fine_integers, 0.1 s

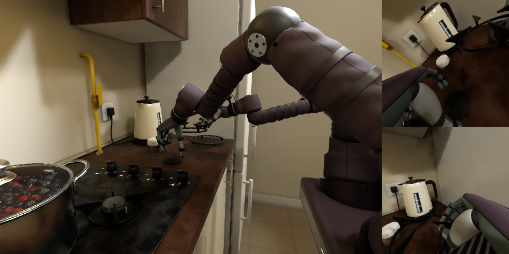R 589 -450 105, 69 27 -67, 56 -79 26, 0, tips 18 40 136, 21 55 139, 3 50 141, -14 52 134, -27 53 121. L 650 -211 39, 1 -1 -100, -91 42 -1, 84, tips 15 8 140, 24 -92 141, 6 -92 141, -9 -32 70, -22 -32 63. Camera 336 550 314, 29 -93 -21, -95 -30 0
58913,-45040,10532,-26719,-10261,-12724,0,1803,3971,13558,2116,5482,13896,271,5006,14059,-1370,5219,13422,-2738,5280,12078,65007,-21099,3912,-16857,26496,-143,8449,1506,751,13992,2359,-9178,14080,614,-9218,14058,-871,-3225,7035,-2233,-3177,6277

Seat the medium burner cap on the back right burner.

58895,-45008,10652,-26676,-10249,-12816,0,2089,6107,12552,2039,4113,13217,396,4048,13493,-1427,5483,13645,-2735,5269,12075,64966,-21060,3607,-16857,26496,-137,8429,1520,767,13989,2356,-9194,14080,610,-9193,14100,-869,-3224,7045,-2232,-3181,6232
